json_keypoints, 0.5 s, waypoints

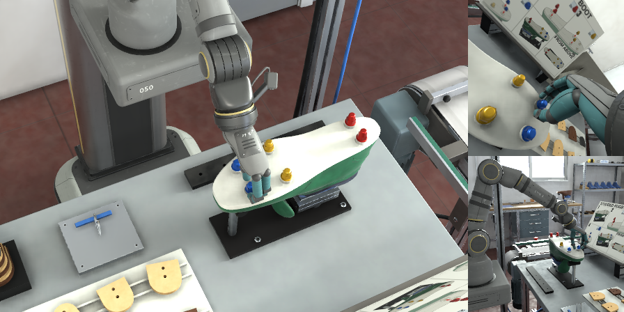R 522 0 191, -1 0 -100, 100 -7 -1, 23, tips 13 21 104, 20 57 106, 5 56 105. Base. Camera 1104 -370 1223, -51 29 -81, 44 90 5
{"arm": {"points": [523.7, 0.5, 310.9, 501.3, 1.6, 191.1, 543.7, -1.4, 190.7], "thumb": [12.5, 21.5, 104.3], "index": [19.8, 56.8, 105.5], "middle": [5.3, 56.5, 105.1]}, "base": [0.0, 0.0, 0.000]}

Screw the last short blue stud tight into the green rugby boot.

{"arm": {"points": [524.3, 0.9, 313.2, 510.3, -16.2, 193.4, 537.7, 16.1, 193.0], "thumb": [12.8, 21.6, 104.4], "index": [19.9, 56.9, 105.3]}}
